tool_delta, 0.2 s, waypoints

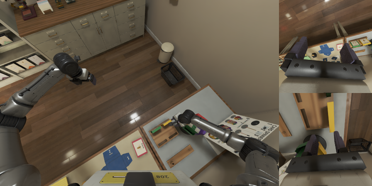R 297 860 68, -17 98 -11, -55 0 84, 46. L -325 543 278, 0 100 0, 100 0 0, 94. Base. Camera 1055, 0 94 35, 100 0 0

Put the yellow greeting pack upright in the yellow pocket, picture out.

R509519522498505504500 L500500500500500500500 B500500500
